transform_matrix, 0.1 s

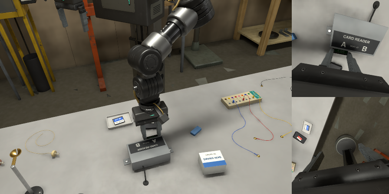R 455 38 318, 0 0 -100, 0 -100 0, 110. L 586 469 39, 4 4 -100, 75 -67 0, 42. Camera 1026 765 624, -64 -45 -62, -54 84 -5
right matrix: 1.000 -0.001 0.000 0.455 -0.001 -1.000 -0.001 0.038 0.000 0.001 -1.000 0.318; gripper: 0.110
left matrix: 0.665 0.746 0.041 0.586 0.744 -0.666 0.043 0.469 0.060 0.002 -0.998 0.039; gripper: 0.042

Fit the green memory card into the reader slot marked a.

right matrix: 1.000 -0.001 -0.001 0.455 -0.001 -1.000 -0.002 0.038 -0.001 0.002 -1.000 0.318
left matrix: 0.664 0.746 0.051 0.594 0.745 -0.666 0.048 0.477 0.070 0.006 -0.998 0.039; gripper: 0.030
